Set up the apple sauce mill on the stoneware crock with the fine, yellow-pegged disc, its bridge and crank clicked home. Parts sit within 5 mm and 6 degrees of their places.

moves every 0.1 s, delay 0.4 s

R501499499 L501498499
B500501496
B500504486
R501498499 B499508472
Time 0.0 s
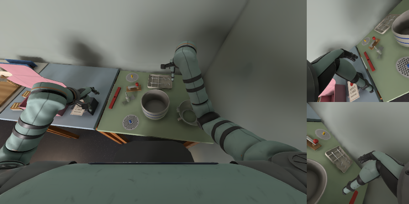C559 R524602361500600500500500600081t513490603i518589604m503590605e558604291 L426606318500600500500500400081t513510603i518411604m503410605e382598247

B499512459
B499515448
B498518439
B498520433
B499521429
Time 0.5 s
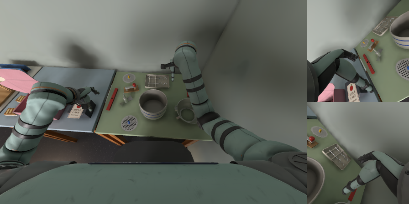C559 R524602361500600500500500600081t513490603i518589604m503590605e557604292 L426606318500600500500500400081t513510603i518411604m503410605e381598245

B499521427
L501499500 B499520429
B499519434
B499517442
B498514451
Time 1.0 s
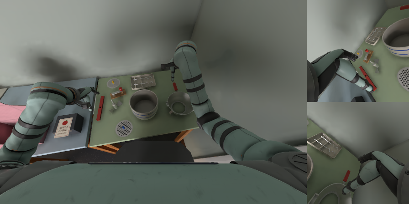C559 R524601361500600500500500600081t513490603i518589604m503590605e557604293 L426606318500600500500500400081t513510603i518411604m503410605e383598244

B499511463
B499507476
B500503490
hold
hold
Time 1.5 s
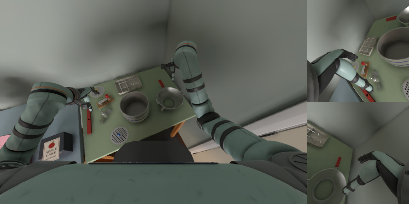C559 R525602361500600500500500600081t513490603i518589604m503590605e558604292 L426607318500600499500499400081t513510603i518411604m503410605e383598245

hold
hold
hold
hold
Li501500500
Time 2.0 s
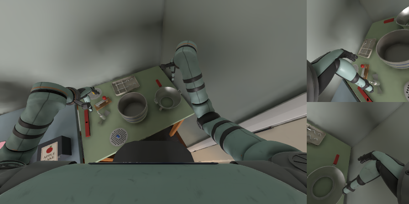C559 R524602361500600500500500600081t513490603i518589604m503590605e558604291 L426606318500600499500499400081t513510603i518411604m503410605e382598247

Lm501500500
Li502500500
Lm502500500
hold
hold
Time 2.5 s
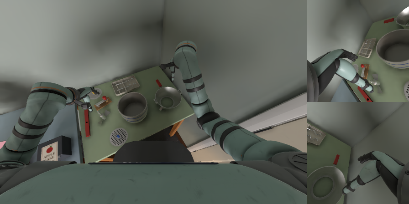C559 R524602361500600500500500600081t513490603i518589604m503590605e558604291 L426606318500600500500500400081t513510603i518411604m503410605e382598247

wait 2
R511498493500496500500e514501498
R521497487500492500500e529503495
R529495482500488500500e532505491
R533495479500486500500
R528496482500489500500
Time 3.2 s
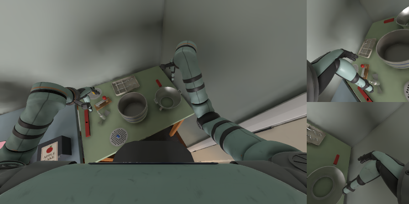C559 R525601360500600500499500600081t513490603i518589604m503590605e558604291 L426607318500600500500500400081t513510603i520411604m506410605e382598247

R520497487500492500500
R510497493500495500500
R503498498
R501499500499500500500
hold
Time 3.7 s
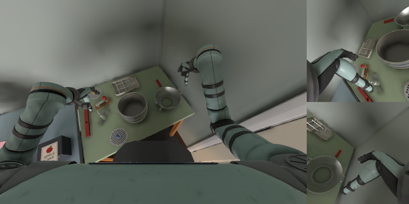C559 R539600352500600501479499598081t513490603i518589604m503590605e572607286 L426606318500600500500500400081t513510603i520411604m506410605e381598247

hold
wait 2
R501498498
R501498498
R501498498
hold
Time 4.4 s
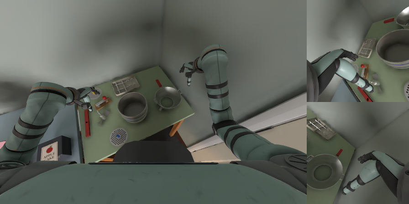C559 R541600351500600500476500597081t513490603i518589604m503590605e575607285 L426606318500600500500500400081t513510603i520411604m506410605e382598247

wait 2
L505499500500500499500
L514501502498501495500
L526503505496503490500e504501516
L540504508494504486500e506500525
L552504507490504483500e510499533
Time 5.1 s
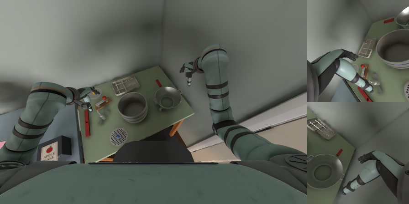C559 R541599350500600500476500597081t513490603i518589604m503590605e575607285 L426606318500600500500500400081t513510603i520411604m506410605e382598247

L563502505487505480500e513497540
L572501500483505479500e516494546
L577500494478505481500e520489552
L577499488474504484500e524482555
L574499483471501489500e527475556
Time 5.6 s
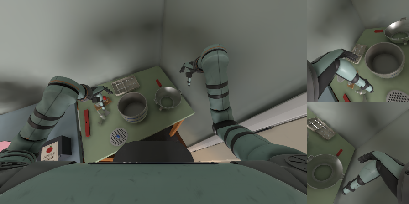C559 R541599351500600500476500597081t513490603i518589604m503590605e575607285 L444609321520597489494490401081t513510603i520411604m506410605e385599258

L566501479469498496500e530467556
L555505479468494504500e533460553
L542510484470488511500e534453547
L529513493474482517500e535446541
L516515504480477522500e535442534
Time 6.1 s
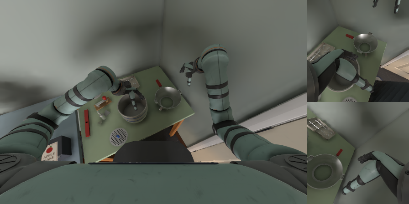C559 R541599350500600500476500597081t513490603i518589604m503590605e575607284 L485609315545573449480452414081t513510603i520411604m506410605e397590287

L505516517486472524500e536440527
L495512530493468524500e534440519
L488506541499465523500e531444511
L483499548504465520500e527446504
L479491551508467516500e525450500
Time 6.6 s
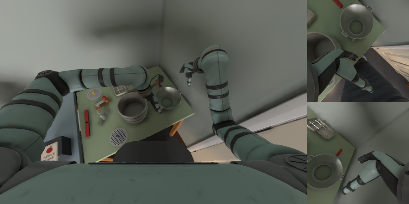C559 R541600350500600500476500597081t513490603i518589604m503590605e574607284 L505616309549551429515415449081t513510603i520411604m506410605e415564311

L479485549510470512500e523455496
L481481544510475509500e520465495
L484480537510480506500e513473494
L488483527508486504500e510481495
L492489515505492503500e507490497
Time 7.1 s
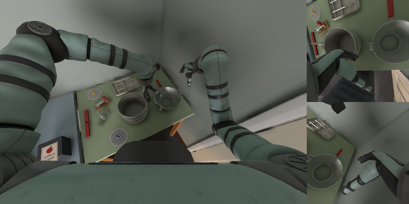C559 R541600350500600500476500597081t513490603i518589604m503590605e574608284 L499619334561571465569430481081t513510603i520411604m506410605e431534316

L497495505502496501500e503497499
hold
hold
hold
hold
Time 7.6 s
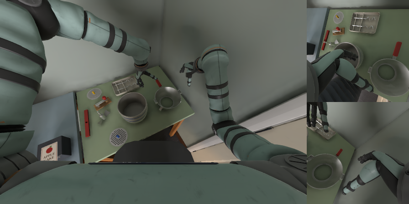C559 R541599350500600500476500597081t513490603i518589604m503590605e574607284 L491610353560580497580440497081t513510603i520411604m506410605e437519313

hold
L499498498
L499497497
hold
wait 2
L510506505t500496501i500508501m500505500
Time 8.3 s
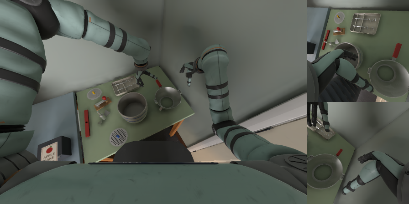C559 R541600350500600500476500597081t513490603i518589604m503590605e574608284 L491610353560580498580440498081t513510603i520411604m506410605e437519313

L519517510t500490501i500513501m500511500
L515533508t500489501i500514501m500512500
L507547503t500487500i500511500m500512500
L502553500t500489500i500511500m500512500
L500552499t500488500i500511500m500512500
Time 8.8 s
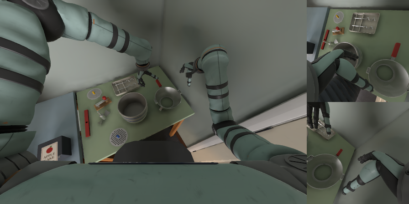C559 R541600350500600500476500597081t513490603i518589604m503590605e574608284 L495613355560580498580440498081t513508604i520416605m506413605e439521314

L500542499t500487500i500510500m500512500
L501530499501500500500t500493500i500502500m500503500
L500516499t502475495i499511498m500511497
L500506499t500499500i500502500m500503500
Lt500494499i500505499m500505499
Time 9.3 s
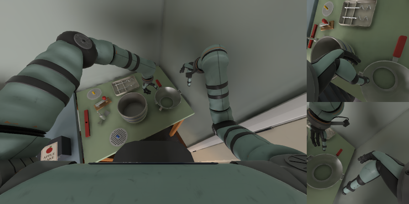C559 R541600350500600500476500597081t513490603i518589604m503590605e574607284 L498639356560580497580440498045t513490605i520434606m505432605e447542317

Lt499508501i501497500m500499501
hold
hold
L504510498
L509521498
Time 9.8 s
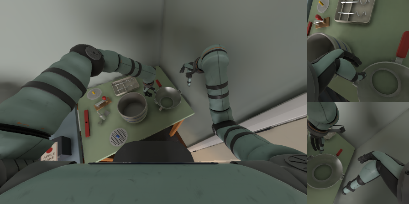C559 R541600350500600500476500597081t513490603i518589604m503590605e574608284 L498645357560580498580440497024t513478604i520442605m506440604e449550317

L510524498
L509521498
L505512498
L501503498501500499500
hold
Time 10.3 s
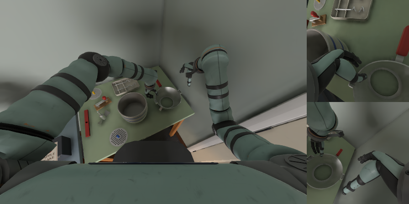C559 R541600350500600500476500597081t513490603i518589604m503590605e574608284 L501652357560580498580440497030t513482604i520439605m506440605e451555316

Lt500498500i500501500m500502500
Lt500496500i500504500m500504500
Lm500504500
Lt500496500m500504500
Li500503500m500504500
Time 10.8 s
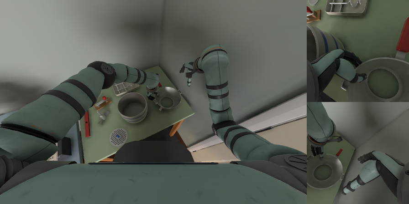C559 R541600350500600500476500597081t513490603i518589604m503590605e574608284 L503657356561580498580439497030t513482604i520439605m506440605e454561314

Lt500497500i500503500m500504500
Lt500497500i500503500m500504500
Li500503500m500504500
Lt500497500i500503500m500504500
Lt500497500i500503500m500504500
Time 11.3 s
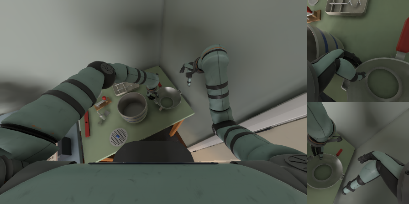C559 R541600350500600500476500597081t513490603i518589604m503590605e574608284 L503657356561580498580439497020t513477604i520444605m506446605e454561314

Lt500497500i500504500m500505500
Lt500497500m500505500
Lt500497500i500504500m500505500
Lt500497500i500504500m500499500
Lt500497500i500504500m500499499
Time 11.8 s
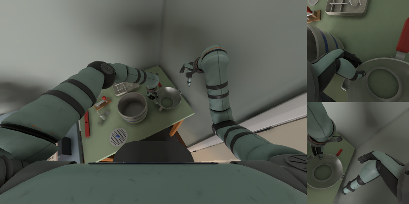C559 R541600350500600500476500597081t513490603i518589604m503590605e574608284 L503657356561580498580439497011t513473604i520448605m506452605e454561314

Lt499497500i500504500
Lt499496500i500504500m500499500
Li500502500
Lt501491497i498505498m499504498
Lt504471484i496514492m499514492
Lt508458467i493523486m498522485
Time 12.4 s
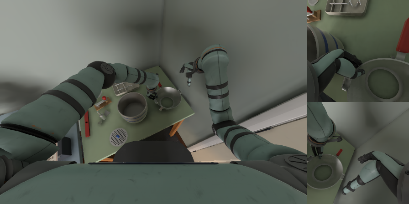C559 R541600350500600500476500597081t513490603i518589604m503590605e574608284 L503657356561580498580439497002t513469604i520454605m506454605e454561314

Lt509456461i493526483m499522484
hold
L499498499500500500500t509457462
hold
hold
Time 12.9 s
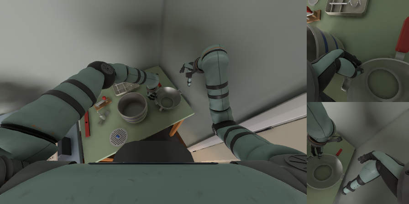C559 R541600350500600500476500597081t513490603i518589604m503590605e574607284 L503657356560580498580440497000t513465603i520456605m503456603e454561314

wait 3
L499497499
hold
hold
L499498499
L499496499
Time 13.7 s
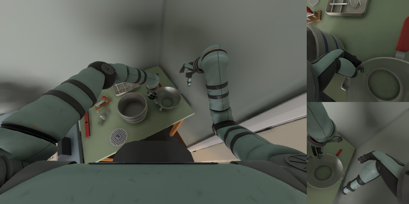C559 R541600350500600500476500597081t513490603i518589604m503590605e574608284 L503657356560580498580440497000t514465603i520456605m505456604e455561314

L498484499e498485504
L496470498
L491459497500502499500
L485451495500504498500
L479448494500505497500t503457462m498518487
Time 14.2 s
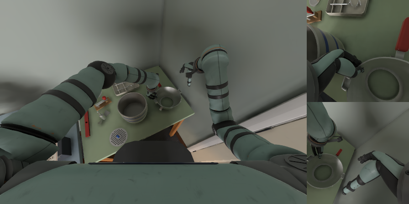C559 R541600350500600500476500597081t513490603i518589604m503590605e574607284 L503655356560580498580440497000t514465603i520456605m505456604e455561314

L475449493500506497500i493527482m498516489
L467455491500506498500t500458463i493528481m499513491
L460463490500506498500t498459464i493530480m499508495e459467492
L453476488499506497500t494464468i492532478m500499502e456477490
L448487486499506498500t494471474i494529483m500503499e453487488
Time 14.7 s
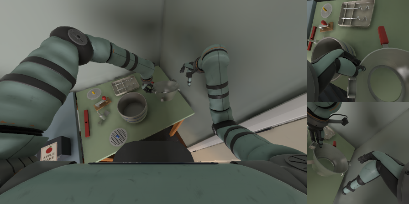C559 R541599350500600500476500597081t513490603i518589604m503590605e574607284 L495632354561579494579439492000t521464603i519454605m505463600e445539317

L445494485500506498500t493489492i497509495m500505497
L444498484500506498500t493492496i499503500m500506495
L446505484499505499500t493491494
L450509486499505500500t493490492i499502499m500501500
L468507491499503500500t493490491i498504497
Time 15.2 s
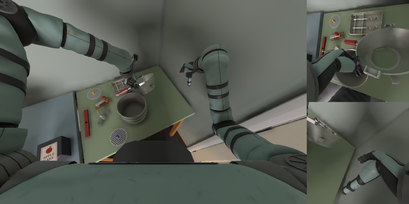C559 R541599350500600500476500597081t513490603i518589604m503590605e574607284 L472619348562577487575436484000t527436585i514478592m503472595e422523312

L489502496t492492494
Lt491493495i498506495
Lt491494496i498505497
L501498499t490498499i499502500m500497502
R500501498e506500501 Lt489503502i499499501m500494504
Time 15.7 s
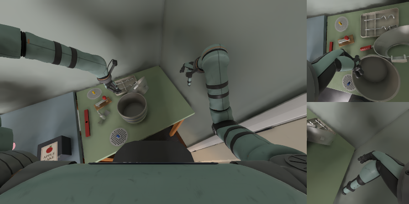C559 R541599350500600500476500597081t513490603i518589604m503590605e575607285 L449622342563575482572434479000t529434585i515475596m503477592e401524304

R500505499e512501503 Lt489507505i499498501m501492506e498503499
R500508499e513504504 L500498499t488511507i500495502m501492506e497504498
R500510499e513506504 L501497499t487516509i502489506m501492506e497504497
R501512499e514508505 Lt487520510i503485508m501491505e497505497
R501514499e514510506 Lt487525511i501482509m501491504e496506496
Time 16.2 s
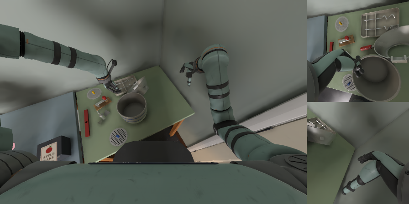C559 R541600350500600500476500597081t513490603i518589604m503590605e575607284 L448621342563576482573435479000t529437587i515473598m503473595e400523303

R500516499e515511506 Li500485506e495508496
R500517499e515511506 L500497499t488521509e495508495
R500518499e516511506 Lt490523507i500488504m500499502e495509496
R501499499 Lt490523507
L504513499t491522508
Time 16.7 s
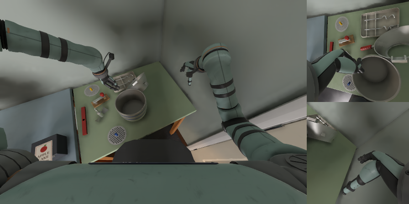C560 R541599347500600500476500597081t513490603i518589604m503590605e583603283 L448613339563576482573435479000t527449592i516467602m505460603e399518299

Lt492517505i499490503
Li500495502
Lt497504502i501498501
Lt498504501i501500500m500501499
Lt499487497i499509496m499508495
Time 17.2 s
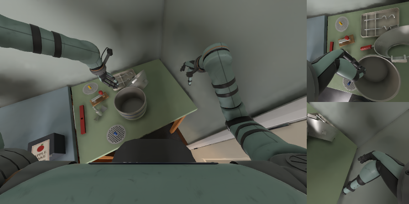C561 R540599346500600500476500597081t513490603i518589604m503590605e586602283 L449609338563576482573435479002t519472600i516458605m505458606e397516297

Lt503467485i495520490m498517488
Lt506455470i493525483m497523481
Lt506462473i493520485m498516487
R496498499500499500500 Lt505473481i492517489m499504498
R481495496501497500500e500493510 Lt500515507i500491503m502480514
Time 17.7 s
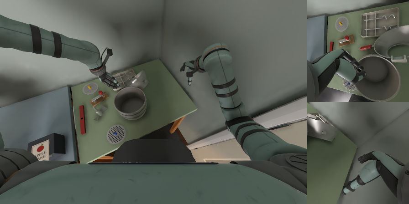C561 R540600346500600500476500597081t513490603i518589604m503590605e586602283 L449610338563576482573435479000t516474601i516463604m505462603e397516297

R461493491501495501500e502484519 Lt500514508i501490504
R500499499500500500500
Lt499509504
Lt498506502
Li500501500
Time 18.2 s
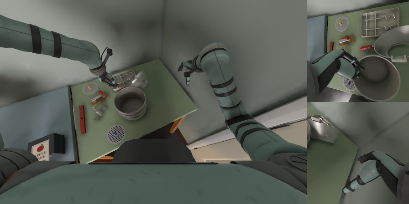C561 R538599346500600500474500597081t513490603i518589604m503590605e586601285 L449609338563576482573435479000t513459597i520461604m504472597e398516297

Lt500502501
Li500502499
Re490506498 Lt500500501
Re478513496 Lt502488495i498509496m499507496
Re471515495 Lt500502501i501498501m500500501
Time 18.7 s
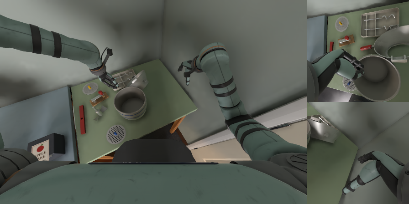C561 R537599346500600500474500597081t513490603i518589604m503590605e586601284 L449609338563576482573435479001t513470603i520456606m505458605e397516297

Re476512496 Lt500500501i501496501m501499501
hold
Lt500498501
Lt500496501i501498501
hold
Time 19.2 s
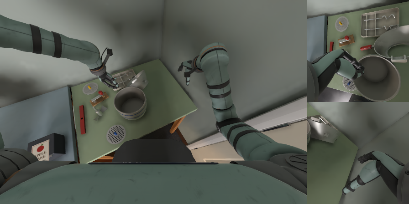C561 R537599346500600500474500597081t513490603i518589604m503590605e578606283 L449610338563576482573435479000t512470603i519461604m504460604e397516297

Lt500494500
R495499497501500500500 Lt502485494i498506497m499507496
R482500493503500501500 Lt505468482i495516492m498515490
R468501489505500502500 Lt507462473i494520488m497519486
R457502485507500502500 Lt506466476i494518489m498517488
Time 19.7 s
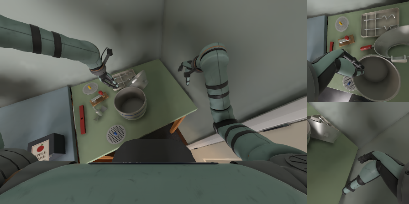C561 R537599346500600500474500597081t513490603i518589604m503590605e575607282 L449609338563576482573435479000t512468605i520459605m505458605e397516297

R451503483508500503500e483507495 Lt504476484i496513493m498513492
R450503483508499503500e490501501 Lt502483490i498508497m498509495
R454503484507499502500e492498504 Lt501490495i499504499m499505498
R464502487506500502500e495496507 Lt499498498i500501500m498501500
R475501491504500502500e500494508 Lt498505500i500497501m498498501
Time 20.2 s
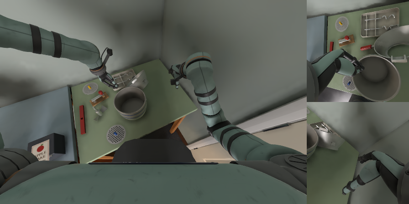C561 R522600341498600509474491596081t513490603i518589604m503590605e569610280 L449609338563576482573435479000t512459602i519462604m505460604e397516297

R489500495e502496505 Lt499503500m499498501
Re502499502
Li500499500
hold
L501498499501502501500i500499500
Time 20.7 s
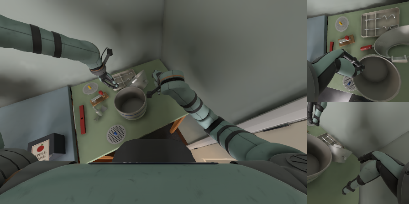C561 R502602335495598520475479595081t513490603i518589604m503590605e565609283 L449610338563576482573435479000t512463602i521460605m504459605e398516297

L500497500501506502500t500507500i501492502m500493501
L500496502502511502500t500515501i502483503m501484502
L500496503503515503500t500518501i501479502m501481501
L499496503503517504500i501482501m501486500
L499495503503517505500i500487499
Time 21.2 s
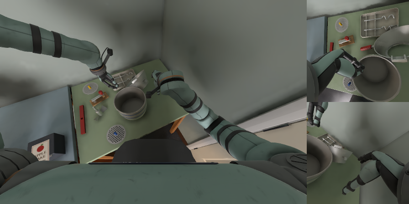C561 R501602335494598520474480595081t513490603i518589604m503590605e565609283 L449609338562576481573436477000t512465602i521460605m503458605e398516297

L499495504504517505500t500502500i499496498
L499496504504518504500
L499496504503518504500t501499501i498502499m501501499
L498496504503517504500m501501499
L499496504504517504500
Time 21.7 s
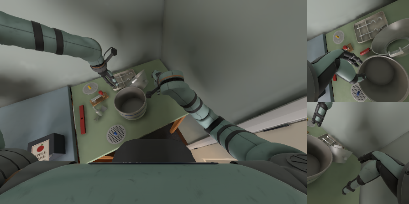C561 R501602335494598520474480595081t513490603i518589604m503590605e565609283 L447608340548582468567442453031t512483603i522438607m504439606e399516298

L499496504504517503500
L498496503505517501500
L499497502506517499500
L499498501506517497500
L499498501505517496500
